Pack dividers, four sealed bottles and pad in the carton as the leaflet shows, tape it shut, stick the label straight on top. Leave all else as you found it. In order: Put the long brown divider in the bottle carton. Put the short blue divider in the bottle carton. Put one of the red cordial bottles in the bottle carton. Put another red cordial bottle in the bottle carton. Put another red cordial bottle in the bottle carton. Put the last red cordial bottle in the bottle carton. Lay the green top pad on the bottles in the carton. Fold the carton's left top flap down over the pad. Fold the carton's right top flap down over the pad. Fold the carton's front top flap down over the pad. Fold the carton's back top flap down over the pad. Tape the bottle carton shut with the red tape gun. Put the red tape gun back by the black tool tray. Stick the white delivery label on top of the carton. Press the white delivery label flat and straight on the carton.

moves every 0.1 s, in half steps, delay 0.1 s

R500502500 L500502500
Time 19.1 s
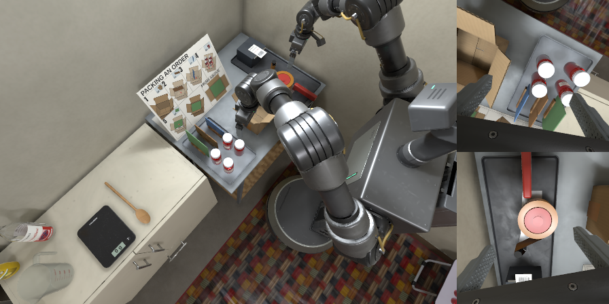C568 R570709443500600500451500413110e588604390 L512700357500600500451500413110e535606296

R500498500 L500498500
R500488500e500486500 L500488500e500486500
R501474499e500472500 L500474500e500472500
R501462499e500460500 L501462499e500458500
R501452499e503454497 L501452499e501454499
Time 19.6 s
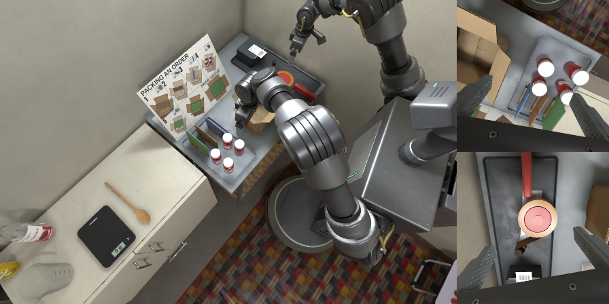C568 R570706444500600500451500413110e588601390 L512698357500600500451500413110e535603296

R500448500e504450496 L501448499e503452497
R500454500e503454497 L500454500e501454499
R500458500e500456500 L499458499e500456500
R500456500e501454499 L499456499e501454499
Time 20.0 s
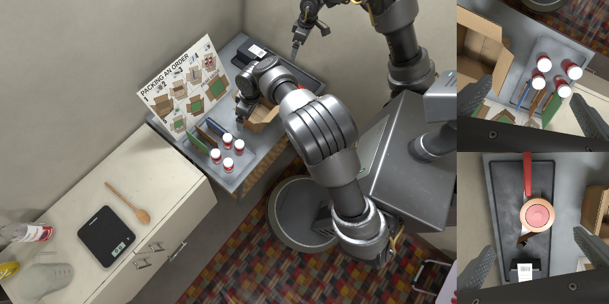C568 R570696443500600500451500413110e588592390 L512687357500600500451500413110e536594296

R500458500e500456500 L500458500e500456500
R500460500e500456500 L500460500e500458500
R500460500e500458500 L500460500e500458500
R500458500e500456500 L500460500e500456500
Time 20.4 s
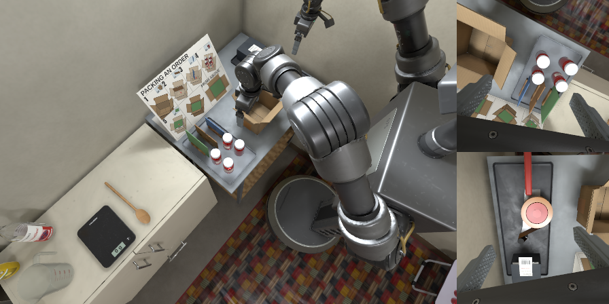C568 R570687444500600500451500413110e588583390 L512678357500600500451500413110e536585296

R501458499e500456500 L501460499e500456500
R501460499e500456500 L501460499e500456500
R499460499e500458500 L500458500e500456500
R499460499e500458500 L500460500e500456500
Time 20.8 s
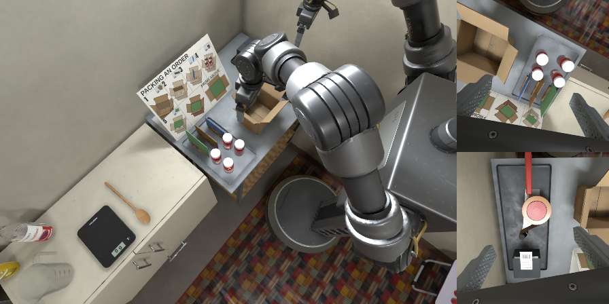C568 R571678444500600500451500413110e588574389 L512670357500600500451500413110e536576296

R500464500e499458501 L500464500e499458501
R500476500e496466504 L500476500e496466504
R500490500 L500490500
hold
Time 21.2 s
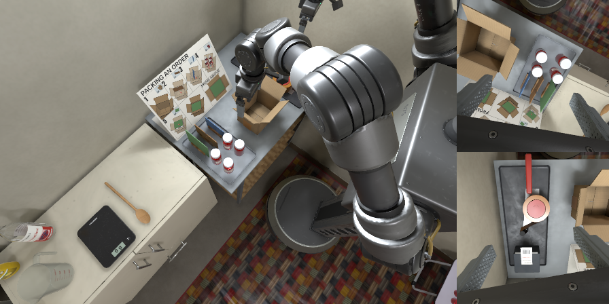C568 R570670443500600500451500413110e588566390 L512662357500600500451500413110e535568296

hold
hold
hold
hold
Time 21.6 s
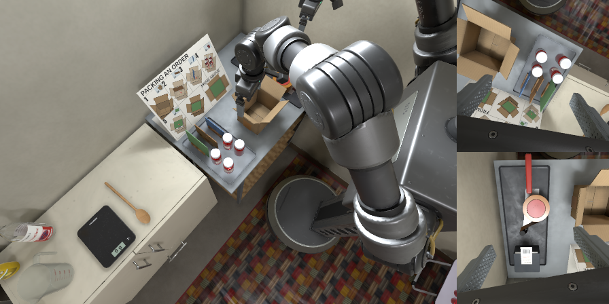C568 R570670444500600500451500413110e588565390 L512662357500600500451500413110e535567297

B500500503
B501500508
B503500516
B504500523
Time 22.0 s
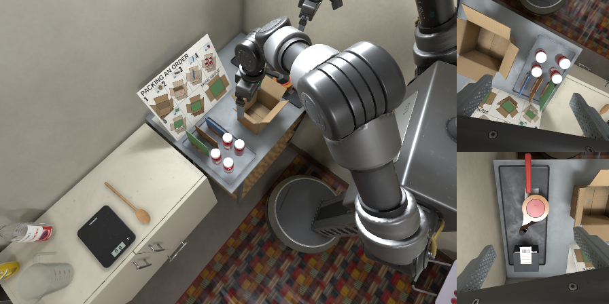C568 R568670443500600500452500412110e585565389 L511662355500600500452500412110e535567295

B505500529
L496502496 B506500535
R497500497 B508500541
B509500547
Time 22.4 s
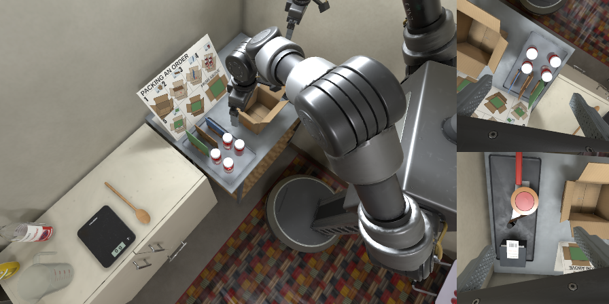C568 R555670439500600500459500409110e577565387 L505662347500600500459500409110e534567289

B509500553
B510501557
L500502497 B511501563
R499502496 B512501567
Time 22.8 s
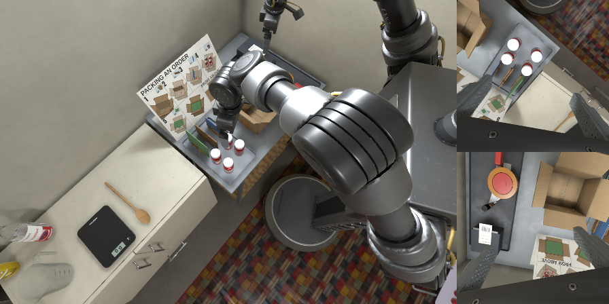C568 R531670428500600500473500404110e561565380 L495662329500600500473500404110e532567276

B512501570
B513501574
B514501577
B515501582
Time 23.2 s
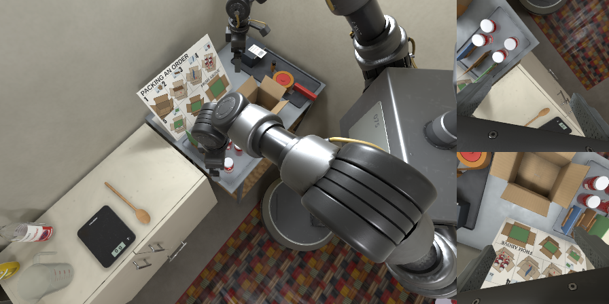C568 R501670406500600500493500400110e540565366 L486662303500600500493500400110e534567259

L500502497 B515501583
R500500497 B515501585
R500500497 L502502496 B515501586
B515501588
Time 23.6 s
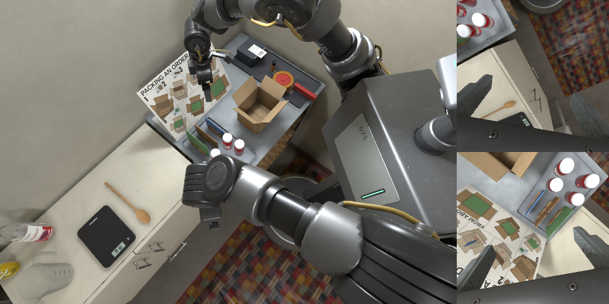C568 R472670374500600500518500402110e520565345 L483662270500600500518500402110e540567239

B515502588
B516502588
B516502586
B515501584
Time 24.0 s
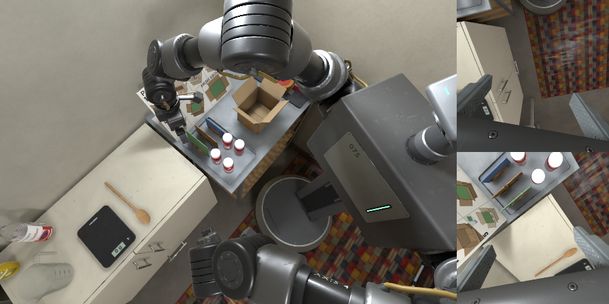C568 R452670334500600500543500410110e505565317 L489662236500600500543500410110e552567220

B514501582
B514501581
B514501577
B513501575
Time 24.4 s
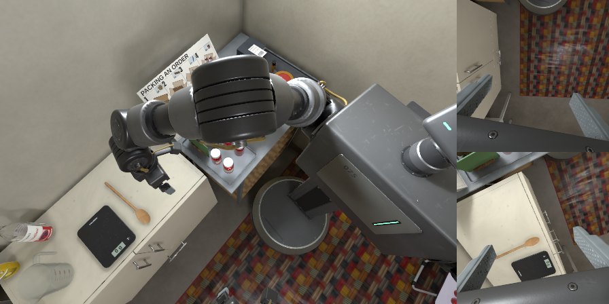C568 R442670292500600500563500423110e498565289 L502662206500600500563500423110e567567206

B512501571
B511501565
L500500503 B511501561
B510501557
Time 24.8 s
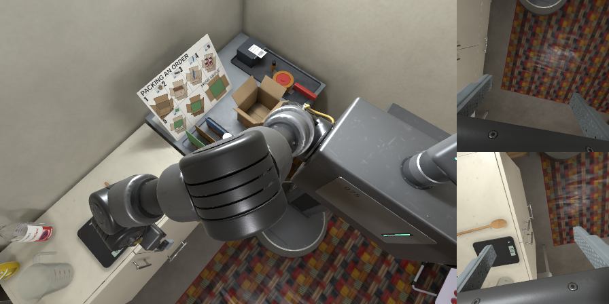C568 R442670255500600500578500438110e498565264 L519662183500600500578500437110e582567197

B509501550
R500502503 B508501545
B507501540
R500502503 B506501533
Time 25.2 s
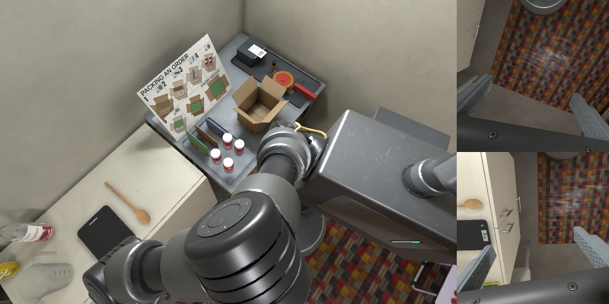C568 R447670228500600500587500450110e501565246 L534662170500600500587500450110e594567193

B505501526
R498500504 L498502504 B504501520
B502501514
R498502504 L497502503 B501501508
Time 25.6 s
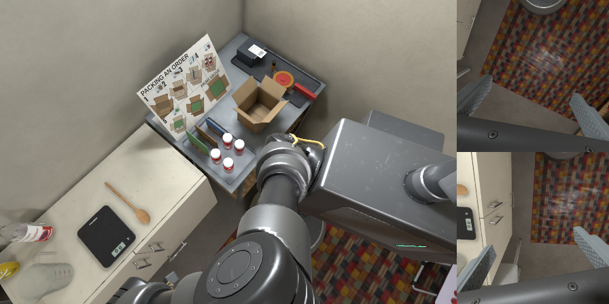C568 R452670214500600500591500458110e504565235 L544662163500600500591500458110e602567191

B501501500
B505501490
B509501478
R497504500 L496502498 B514500466
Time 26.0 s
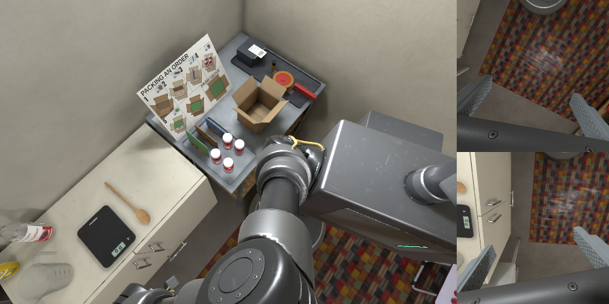C568 R452670214500600500591500458110e503565235 L543662162500600500591500458110e601567191

B518500455
B522500446
R496504501 B526499436
R497502503 L499502501 B529498426
